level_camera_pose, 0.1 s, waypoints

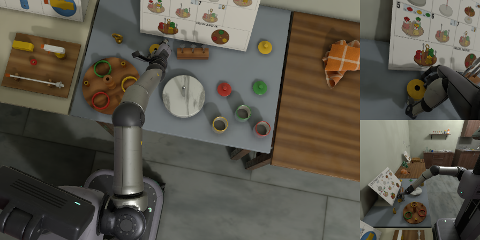R -101 1402 561, -40 83 38, 69 0 72, 37, tips 13 5 95, 13 73 96, 5 37 62, -9 34 56. Base. Camera 1411, 0 98 20, 100 0 0
R475850390460583538569500572037t500500500i500500500m500500500r500500500 B500500500

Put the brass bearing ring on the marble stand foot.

R475853390460583539569500572037i500501500r500499499 B499500501
